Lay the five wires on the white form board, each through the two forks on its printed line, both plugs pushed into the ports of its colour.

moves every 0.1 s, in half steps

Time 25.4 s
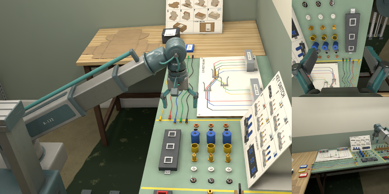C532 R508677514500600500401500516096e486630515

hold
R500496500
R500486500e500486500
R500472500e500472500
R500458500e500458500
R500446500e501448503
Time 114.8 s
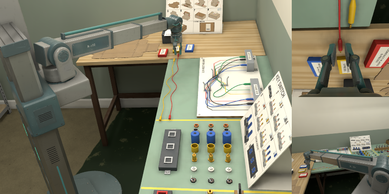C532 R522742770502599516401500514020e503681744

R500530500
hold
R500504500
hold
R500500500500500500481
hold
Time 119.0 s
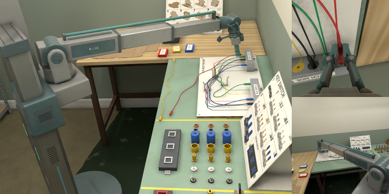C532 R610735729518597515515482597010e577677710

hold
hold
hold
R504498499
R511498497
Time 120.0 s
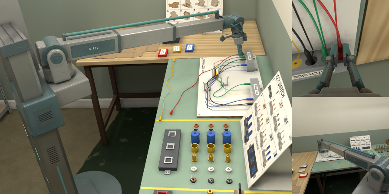C532 R614735728517597515516482597010e582677710

R531502495
R530502497
hold
hold
R513502498
R504502499
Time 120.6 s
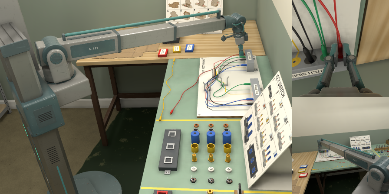C532 R615735728515598515516482597010e584677710

R498502499
R496502501
hold
hold
R497500497500500500510
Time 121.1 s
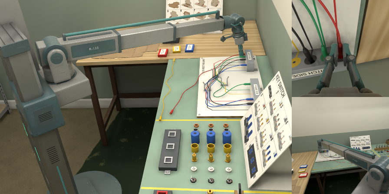C532 R615735728518597516516482597010e582677709

hold
hold
R496500499
hold
hold
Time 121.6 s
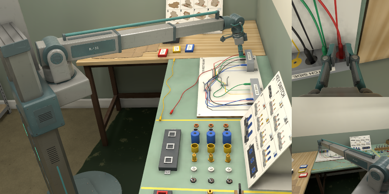C532 R615735728518597516516481597020e582677709

hold
hold
R496478494500502500500
R489456484500504500500
R464446457497516501500
R436456431497528503500
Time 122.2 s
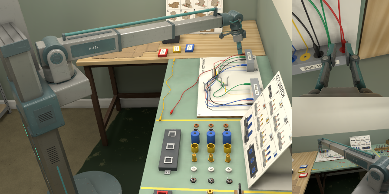C532 R613729725518597515519482597020e579672707

R417468414497538503500
R409476405497542503500
R405480404495544503500
R406484402496544505500
R405484404496544505500
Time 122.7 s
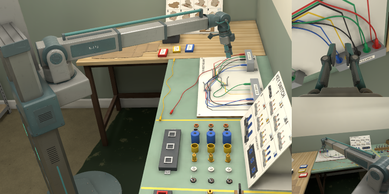C532 R590723703519598506551485585020e558666693

R405484404496544505500
R403484403496544505500
R403486403496544505500
R404490401498544506500
R403494403498544506500
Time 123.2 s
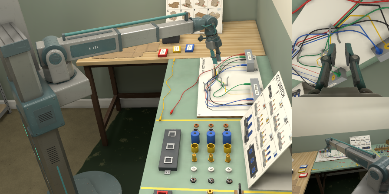C532 R569720682516599498577489563020e538662677

R403498403498544506500
R404500401498544506500
R406504402499544504500
R405508404498544506500
R405512404500544506500
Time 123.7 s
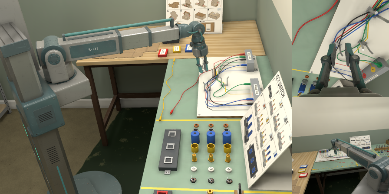C532 R547720661510599493594493534020e519662660

R405516404500544506500
R406518402501544504500
R405518404501544504500
R405518404501544504500
R405520404500542506500
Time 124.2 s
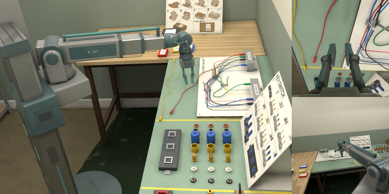C532 R526724640504600491600496500020e501665642

R405520404503542505500
R405520404503544505500
R407518404503544505500
R412518408501542504500
R428516426501534504500
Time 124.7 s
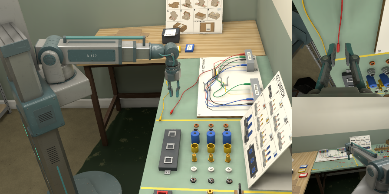C532 R505729619498600493595500468020e483668624

R447512445501524503500
R470506469499514502500
hold
hold
R500500500500500500500
hold
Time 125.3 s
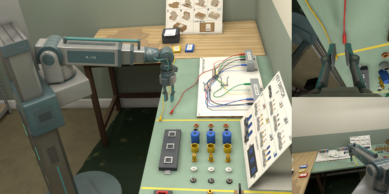C532 R499730614497600493592501460020e477669618

R500504500
R504520495500498500500
R506542487500496500500
R510558482501494498500
R509564484
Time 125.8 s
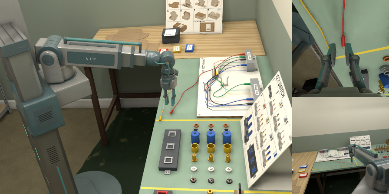C532 R500736612497600494592500462020e478674616

R508560490
R504550495500498500500
R503532499
hold
hold
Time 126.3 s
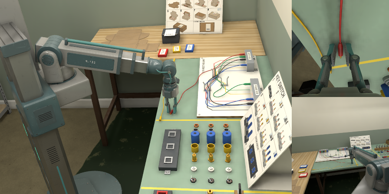C532 R501745610497600494593500463020e479682615

R500500500500500500490
R500500500500500500490
R500500500500500500490
R500500500500500500482
hold
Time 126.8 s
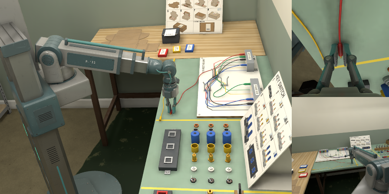C532 R501745610498600494593500463010e479682615

hold
hold
hold
R496478505
R495450509
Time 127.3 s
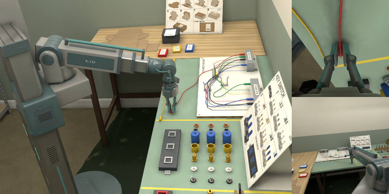C532 R501743611498600494593500463010e478681615

R492414512498504499500
R491390514497506501500
R491374514497508503500
R492368512496510505500
R492366512496510505500
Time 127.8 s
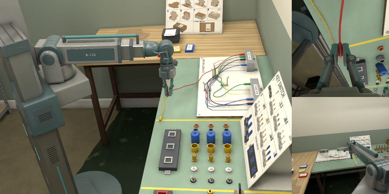C532 R499718614496600492591500458010e477662618

R494366511494510504500
R497366509494510504500
R502368507495510503500
R510372501493510502500
R523382493492506499500
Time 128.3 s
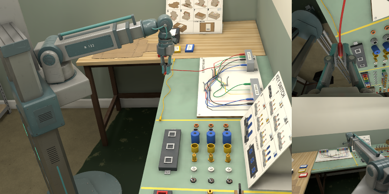C532 R500689615494599488588500452010e478638621

R545406477491500497500
R568436461489496494500
R579476444491494497500
R581510434492492499500
R576542430493490502500
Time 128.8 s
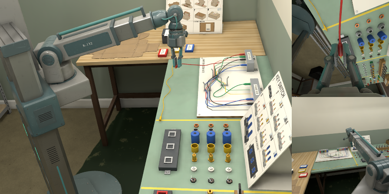C532 R514680605496598482589496455010e491629617

R567562438495486503500
R559574462496476499500
R552576488497466497500
R549574505501458498500
R548572514502456501500
